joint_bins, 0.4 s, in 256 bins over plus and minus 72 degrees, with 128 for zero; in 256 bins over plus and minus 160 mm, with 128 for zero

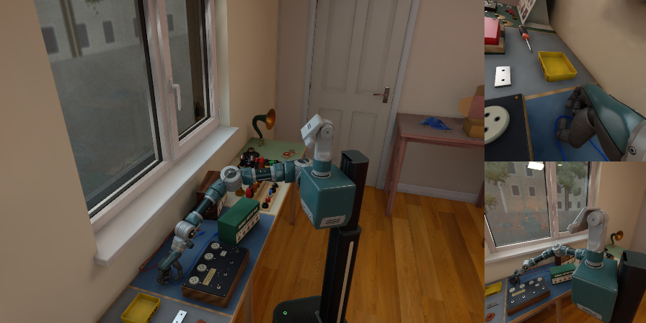R joints 86 12 -116 55 -79 25 -148, 707 72 8, -10 32 -94, 95 30 0, 12, tips 17 28 106, 18 66 108, 6 44 75, -10 40 66, -21 39 60. Torso joints 625. Base. Camera 613 1136 1084, -17 -88 -45, -98 20 -1

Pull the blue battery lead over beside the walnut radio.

127 128 128 127 128 128 128 33 128 128 128 128 128 128 128 128 128 128 128 128 128 128 128 128 128 128 128
